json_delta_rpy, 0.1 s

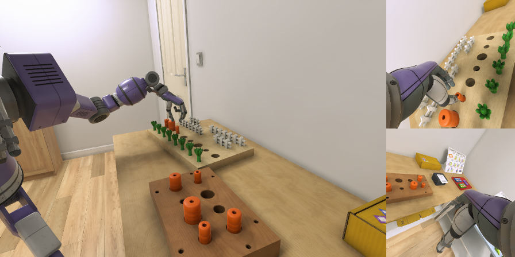R 355 16 282, 0 0 -100, 100 0 0, 96, tips 15 -12 123, 21 106 124, 4 106 125, -13 107 122. L 162 707 111, 0 0 -100, -87 -49 0, 23, tips 15 -28 125, 24 -66 126, 6 -66 125, -10 -40 66. Base. Camera 781 -59 391, -53 78 -32, 84 55 -5

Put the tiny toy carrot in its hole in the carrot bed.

{"left": {"position": {"x": -0.1, "y": 0.0, "z": -3.5}}}
